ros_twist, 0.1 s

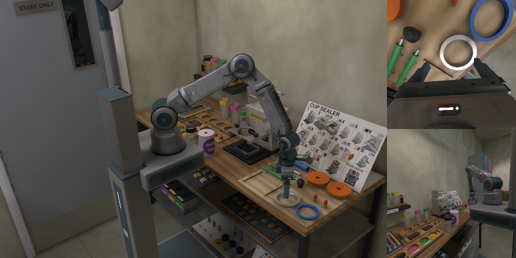R 388 -399 825, -1 1 -100, -71 -70 0, 110. Base. Camera -618 -1255 1785, 49 75 -46, 82 -57 -7

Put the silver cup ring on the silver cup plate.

twist: {linear: {x: -0.026, y: -0.057, z: -0.027}, angular: {x: 0.02, y: 0.00, z: 0.13}}
gripper: {position: 0.110}
cmd_vel: {linear: {x: 0.000, y: 0.000}, angular: {z: 0.00}}
